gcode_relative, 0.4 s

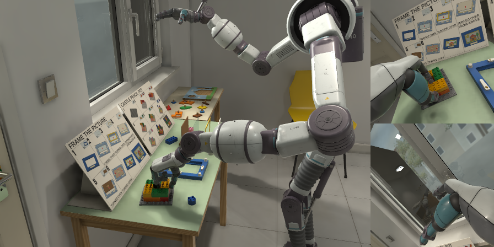R 822 -79 1348, 7 98 -21, 98 -3 19, 119, tips 21 -14 152, 30 130 154, 6 130 155. L 470 624 792, 11 -12 -99, -90 -44 -5, 14, tips 22 -33 153, 23 -79 155, 9 -56 79. Camera -134 1556 1510, 44 -81 -38, -89 -46 -3

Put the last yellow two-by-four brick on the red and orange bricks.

T2 G91 G1 X0.2 Y-0.1 Z-4.5 A0.0 B0.0 C0.0 S0.0
